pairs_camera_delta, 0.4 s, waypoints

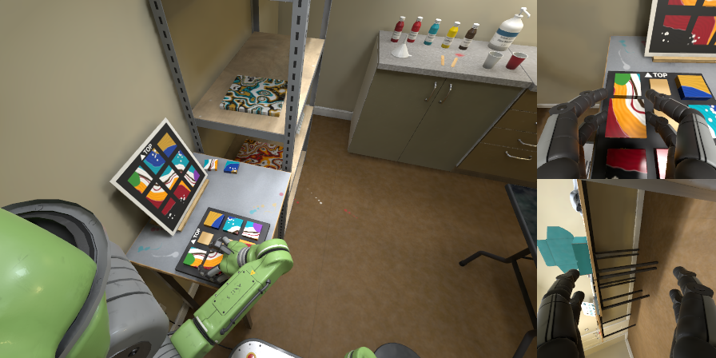R 230 737 581, -7 95 -30, 3 31 95, 126, tips 18 -74 147, 18 74 147, -18 74 147, -18 -74 147. L -173 243 751, -74 22 64, 29 -75 60, 52, tips 18 34 147, 18 -34 147, -18 -34 147, -18 34 147. Base. Head 20 51. Camera 1656, 0 -63 -78

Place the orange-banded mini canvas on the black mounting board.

R: position x=+0 y=+0 z=+0 rotation rx=+0.0 ry=+0.0 rz=+0.0 | L: position x=-1 y=+2 z=+3 rotation rx=+0.0 ry=-0.1 rz=-0.3 grip=+1 thumb thumb_x=+0 thumb_y=+0 thumb_z=+0 index index_x=+0 index_y=+0 index_z=+0 middle middle_x=+0 middle_y=+5 middle_z=-1 ring ring_x=+0 ring_y=-6 ring_z=-1 | base forward=+0 left=+0 turn_left=+0.0 | head pan=-0.2 tilt=+0.0
